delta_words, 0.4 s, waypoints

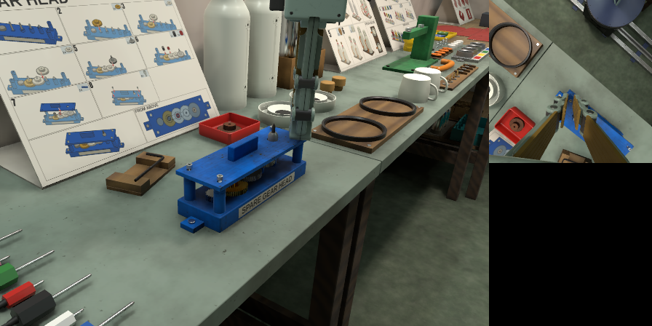R 99 239 670, 0 100 0, -7 0 -100, 14. Base. Camera 331, 2 42 91, 100 -4 0

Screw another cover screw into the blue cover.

R right 0 ccw 22 B500500500
